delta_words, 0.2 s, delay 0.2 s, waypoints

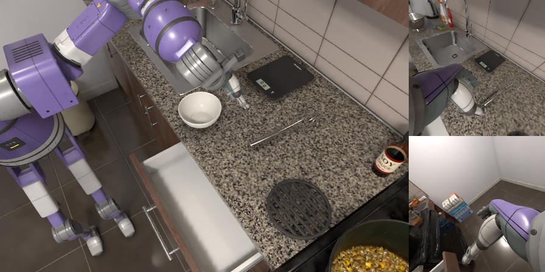R -425 534 94, 82 57 -1, -20 27 -94, 96, tips 15 -12 123, 21 106 124, 4 106 125, -13 107 122. L 80 574 530, 55 81 -18, 9 -27 -96, 52, tips 15 -14 124, 21 -80 125, 4 -80 125, -12 -81 122. Camera 1719, -4 81 58, 100 4 0

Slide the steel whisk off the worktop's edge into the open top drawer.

R right 0 L right 66 down 69 away 22 tipaway 3 ccw 8 tipleft 3 open 1t499501500i500500500m500500500r500500500
